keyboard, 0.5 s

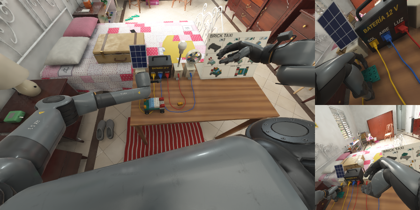R 290 314 428, -80 59 7, 10 1 99, 24, tips 17 27 123, 25 67 125, 6 67 124, -13 40 67. L -85 606 492, 1 100 -1, 28 -1 -96, 25, tips 16 -18 108, 26 -74 109, 6 -44 67, -13 -40 59. Camera 633, 0 86 50, 100 0 0

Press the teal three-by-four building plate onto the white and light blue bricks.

L> d12 r45 s24 e24 l13 x15 middle 0 -1 -3 ring 0 -1 -1
